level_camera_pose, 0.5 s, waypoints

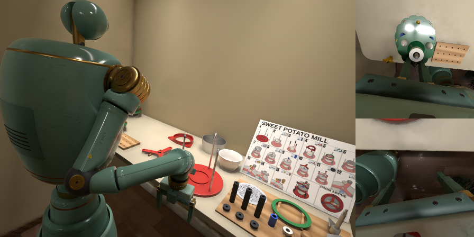R 44 509 473, 0 100 0, 91 0 -42, 110. L -422 302 1107, 0 100 0, 71 0 -71, 21. Base. Camera 508, 4 32 95, 99 -11 0
R511627368500600500591500458110 L394575527500600500571500429021 B500500500

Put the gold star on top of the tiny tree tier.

L392565527500600500558500419021
